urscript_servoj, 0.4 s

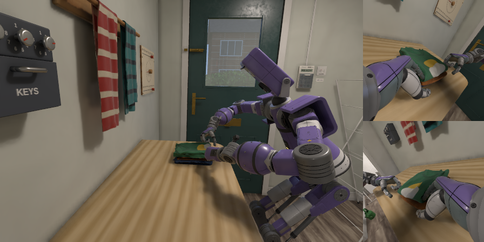R joints 105 74 -94 117 -42 24 173, 437 -113 58, -29 76 -58, 92 39 4, 19, tips 15 23 124, 16 70 125, 6 43 74, -10 40 67. L joints 91 70 -80 123 108 -20 23, 427 70 58, -27 -77 -58, -93 36 -4, 19, tips 15 -23 124, 15 -71 125, 6 -44 74, -10 -40 66. Torso joints 339. Base. Camera 555 1020 449, 6 -98 -21, -100 -6 2
servoj([1.8268, 1.2912, -1.6475, 2.0438, -0.7287, 0.4143, 3.0218]) # right
rq_move(206) # right
set_thumb([0.015, 0.023, 0.124]) # right
set_index([0.016, 0.070, 0.125]) # right
set_middle([0.006, 0.043, 0.074]) # right
set_ring([-0.010, 0.040, 0.067]) # right
servoj([1.5950, 1.2220, -1.3978, 2.1458, 1.8909, -0.3544, 0.3928]) # left
rq_move(206) # left
set_thumb([0.015, -0.023, 0.124]) # left
set_index([0.015, -0.071, 0.125]) # left
set_middle([0.006, -0.044, 0.074]) # left
set_ring([-0.010, -0.040, 0.066]) # left
set_torso([0.339])
set_base([0.000, 0.000, 0.0000])

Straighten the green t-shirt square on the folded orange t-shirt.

servoj([1.8037, 1.3348, -1.6933, 2.1393, -0.7060, 0.2143, 2.9765]) # right
set_ring([-0.010, 0.040, 0.066]) # right
servoj([1.5984, 1.2577, -1.4841, 2.2312, 1.3983, -0.1761, 0.8627]) # left
rq_move(205) # left
set_middle([0.006, -0.044, 0.075]) # left
set_ring([-0.010, -0.040, 0.067]) # left
